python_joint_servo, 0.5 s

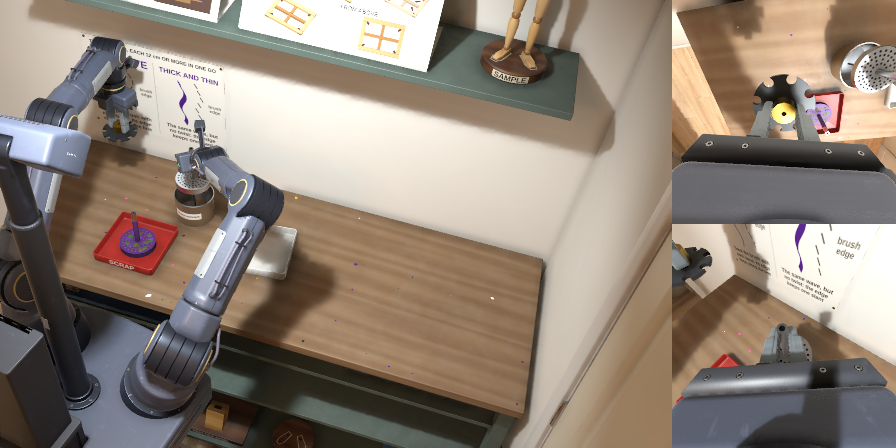R joints -9 53 25 81 137 -10 2, 631 127 213, 53 63 -57, 76 -65 -1, 11. L joints -12 45 -37 50 5 86 160, 597 323 263, 0 0 -100, -8 -100 -1, 31. Torso joints 514. Base. Camera -615 -737 1520, 66 23 -72, 41 -91 8
right.servo_j([-0.160, 0.926, 0.431, 1.419, 2.385, -0.180, 0.034])
right.gripper.move(0.011)
left.servo_j([-0.203, 0.777, -0.642, 0.870, 0.093, 1.500, 2.798])
left.gripper.move(0.031)
torso.move(0.514)
base.move(0.000, 0.000, 0.000)

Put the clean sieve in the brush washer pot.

right.servo_j([-0.199, 1.034, 0.279, 1.443, 2.340, 0.005, 0.087])
right.gripper.move(0.000)
left.servo_j([-0.198, 0.786, -0.640, 0.855, 0.095, 1.507, 2.799])
left.gripper.move(0.000)
